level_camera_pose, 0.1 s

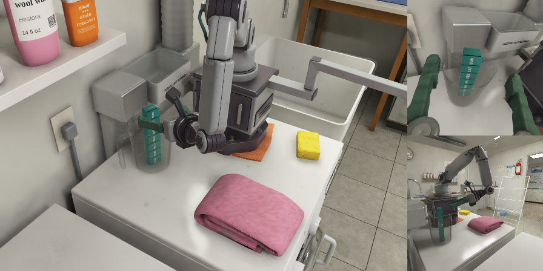R -75 534 755, -49 33 81, 86 5 50, 100. Camera 733, 2 61 79, 100 -4 0
R481634439451533581586505550100

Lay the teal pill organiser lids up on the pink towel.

R480638439447525581583500555100
